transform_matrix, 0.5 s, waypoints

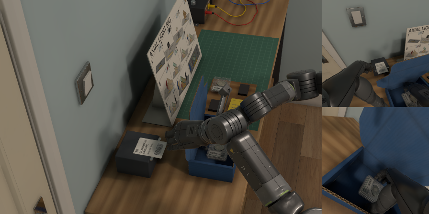R 591 -56 21, -1 -7 -100, 100 -9 0, 74, tips 15 3 124, 21 90 126, 4 93 125, -12 91 121, -27 91 109. L 650 101 214, -1 -50 -87, -100 2 0, 96, tips 15 12 123, 21 -106 124, 4 -106 125, -13 -107 122, -28 -104 102. Base. Camera 480 1132 1257, 18 -73 -66, -98 -19 -5
right matrix: 0.092 0.996 -0.010 0.591 0.993 -0.092 -0.070 -0.056 -0.071 -0.004 -0.997 0.021; gripper: 0.074; thumb: 0.015 0.003 0.124; index: 0.021 0.090 0.126; middle: 0.004 0.093 0.125; ring: -0.012 0.091 0.121; little: -0.027 0.091 0.109
left matrix: -0.020 -1.000 -0.012 0.650 -0.868 0.023 -0.496 0.101 0.496 0.000 -0.868 0.214; gripper: 0.096; thumb: 0.015 0.012 0.123; index: 0.021 -0.106 0.124; middle: 0.004 -0.106 0.125; ring: -0.013 -0.107 0.122; little: -0.028 -0.104 0.102
base: 0.000 0.000 0.000

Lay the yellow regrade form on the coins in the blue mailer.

right matrix: 0.092 0.996 -0.010 0.588 0.993 -0.092 -0.070 -0.063 -0.070 -0.004 -0.998 0.075; thumb: 0.015 0.002 0.124; middle: 0.004 0.091 0.125; little: -0.028 0.093 0.108
left matrix: -0.020 -1.000 -0.011 0.650 -0.868 0.023 -0.496 0.101 0.496 0.000 -0.868 0.214
